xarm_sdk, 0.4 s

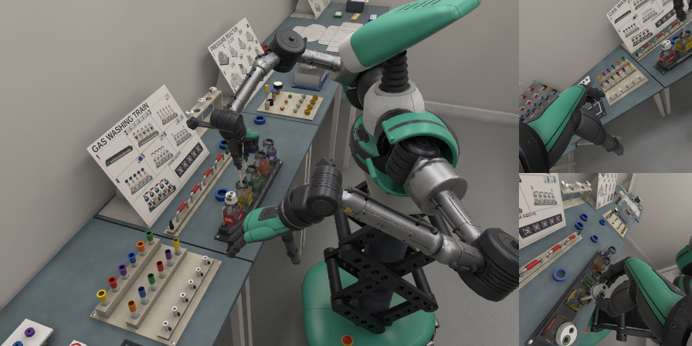R 450 5 201, -5 1 -100, -24 -97 0, 24, tips 14 24 124, 24 63 125, 6 63 126, -10 43 56, -22 42 51. L 378 433 298, -1 0 -100, -94 34 1, 96, tips 15 12 123, 21 -106 124, 4 -106 125, -13 -107 122, -28 -104 102. Base. Camera 375 967 908, 2 -79 -62, -100 -1 -2
right.set_servo_cartesian([449.8, 4.7, 201.2, 179.7, 3.0, -14.2])
right.set_gripper_position(210)
right.move_thumb(14.3, 24.0, 123.9)
right.move_index(23.6, 63.0, 125.1)
right.move_middle(6.3, 62.6, 125.8)
right.move_ring(-9.8, 43.4, 55.6)
right.move_little(-22.1, 41.6, 51.0)
left.set_servo_cartesian([377.7, 432.7, 297.8, 179.6, -0.3, -109.8])
left.set_gripper_position(850)
left.move_thumb(15.1, 12.0, 123.1)
left.move_index(21.1, -105.7, 124.2)
left.move_middle(4.0, -106.3, 125.3)
left.move_ring(-12.5, -106.8, 121.6)
left.move_little(-28.1, -104.4, 102.2)
base.move(0.0, 0.0, 0.0)

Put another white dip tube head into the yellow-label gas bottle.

right.set_servo_cartesian([450.8, 9.1, 151.2, 179.6, 2.5, -20.6])
right.set_gripper_position(73)
right.move_thumb(16.7, 37.0, 121.5)
right.move_index(22.6, 56.5, 123.6)
right.move_middle(5.9, 56.8, 123.1)
right.move_ring(-9.9, 43.7, 55.4)
right.move_little(-21.6, 41.3, 50.7)
left.set_servo_cartesian([377.5, 432.7, 298.1, 179.6, -0.4, -109.8])
base.move(0.1, -0.1, 0.0)
